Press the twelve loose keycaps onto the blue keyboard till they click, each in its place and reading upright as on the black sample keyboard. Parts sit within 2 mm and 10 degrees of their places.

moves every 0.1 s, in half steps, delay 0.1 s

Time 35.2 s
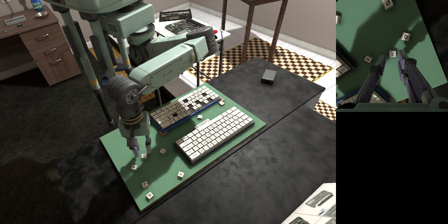C544 R464648355500600501400501498028e521592425

R498528499
hold
hold
hold
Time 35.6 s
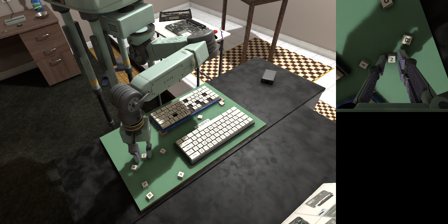C544 R464651355500600500400500497028e522594425

R500500500500500500484
hold
hold
hold
hold
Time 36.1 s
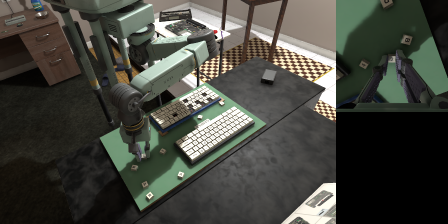C544 R464651355500600500400500497015e522594425

hold
R500496500500500500495
R500476500
R503452502500498500500
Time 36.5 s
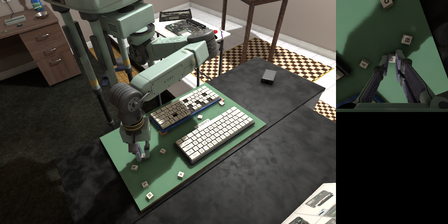C544 R464649355500600500400500497015e521593425

R515444514500496500500
R532452531500492500500
R557472553500486500500
R577490573500480500500
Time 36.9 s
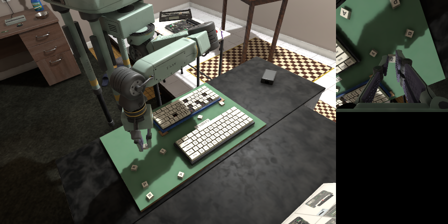C544 R470640361500600500400500491015e526588433

R587498583500478500500
R586500585503478500500
R586500585503478500500e549506602
R586500582503480500500
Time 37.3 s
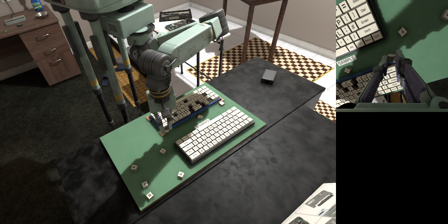C544 R491639381500600499403500474015e537587455

R587502583503480500500
R587502583502478501500
R587500583500478500500
R586500582501478498500
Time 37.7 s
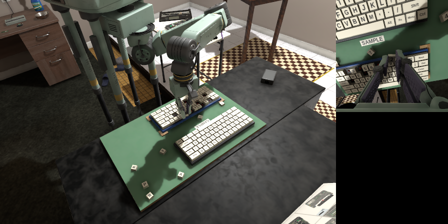C544 R509640399500600499409499459015e543590479

R586500582503478500500
R583502580503480500500
R571506569500484500500
R553508550500486500500
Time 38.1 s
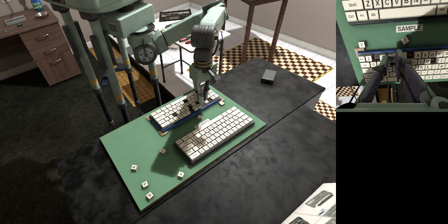C544 R525640414500600499415499447015e543593500

R533512530
R518512516501496498500
R508508506501498498500
hold
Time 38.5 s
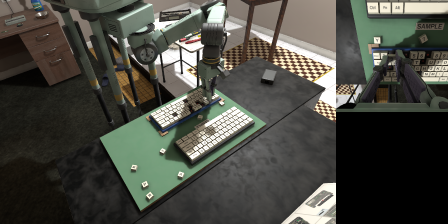C544 R529642417500600500417500444015e542594506

hold
hold
R499510502
R499518502
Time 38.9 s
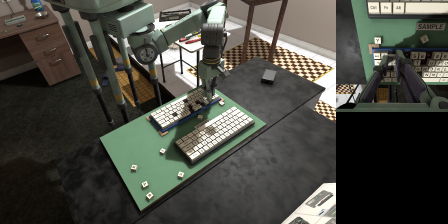C544 R529643417500600500417500444015e542595506

R500520500
R500516500
Re504512498
R500504500500500500510
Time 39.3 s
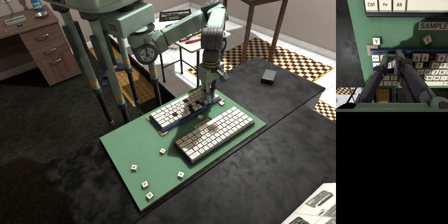C544 R528646417500600500417500444015e543597506

R501500498500500500508
R500500500
hold
hold
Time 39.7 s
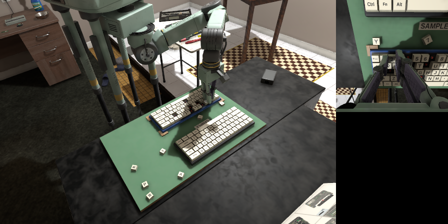C544 R529646417500600500417500444016e543597506

hold
hold
hold
hold
R500492500
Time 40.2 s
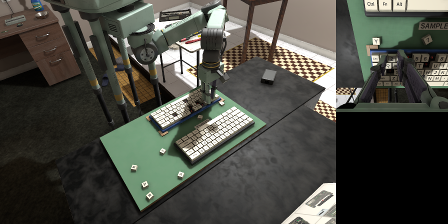C544 R529646417500600500417500444023e543597506

R500486500499500502477
R498488499490500513500
R498496499484500525500
R498504499479500532500
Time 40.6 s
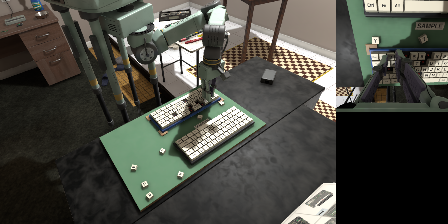C544 R528644417488599492418486445004e543601509

R498508499480500530500
R498514499488500519500
R500520500
R500524500499500502500
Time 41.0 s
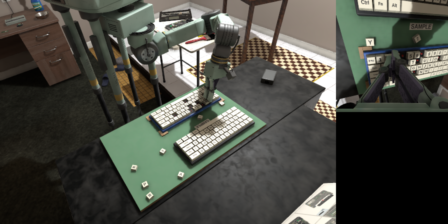C544 R528646417477596485420472447000e544610514

R500528500
R500528500
R500526500503500500500
hold
hold
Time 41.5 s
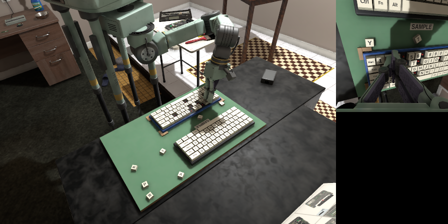C544 R528647417477596483420472447000e544611514

R500494500
R498468496504500498528
R488460483510500487500
R474466465516502475500
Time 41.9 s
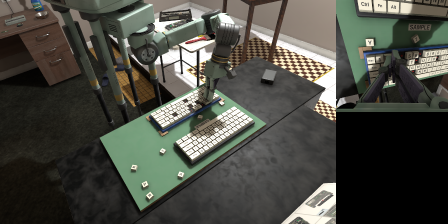C544 R527642415480597487419476446004e544606511

R455486434521504468500
R440496410520504470500
R430500397513504480500
R427500395
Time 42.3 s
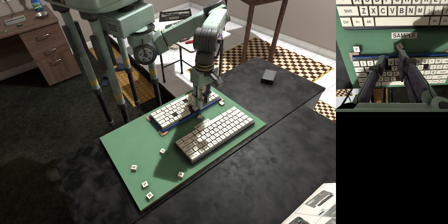C544 R516640398500600501415500447028e543589484

R430500397498502499500e486490379
R427500395497504500500e481504378
R425500393e477526370
R428502396499504502500e469526379
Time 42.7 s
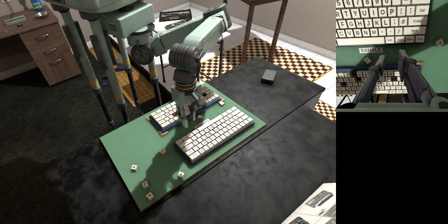C544 R500640376500600501414501448028e539589457

R428502396499504502500e455514386
R428500396497504500500e445504393
R427500395497504500500
R428502393497504500500
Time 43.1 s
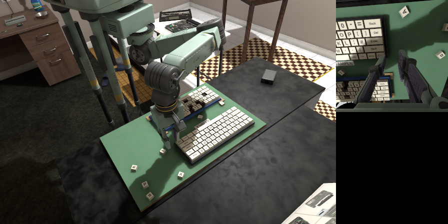C544 R483640352500600501413500451028e527591433

R430502397497504500500
R430502397497504500500
R441516413498504499500
R457532435
